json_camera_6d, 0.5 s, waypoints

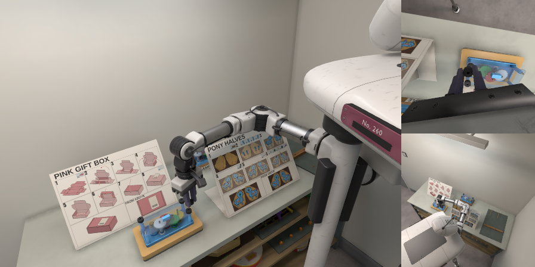R -36 243 806, 9 88 46, -63 41 -66, 21. Base. Camera 730, -9 -88 -46
{"arm": {"position": [-0.036, 0.243, 0.806], "rotation": [0.774, 0.225, -0.592, -0.627, 0.410, -0.663], "gripper": 0.021}, "base": [0.000, 0.000, 0.000]}

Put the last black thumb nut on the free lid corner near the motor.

{"arm": {"position": [-0.173, 0.288, 0.755], "rotation": [0.934, 0.087, -0.347, -0.346, 0.464, -0.815], "gripper": 0.000}, "base": [0.000, 0.000, 0.000]}
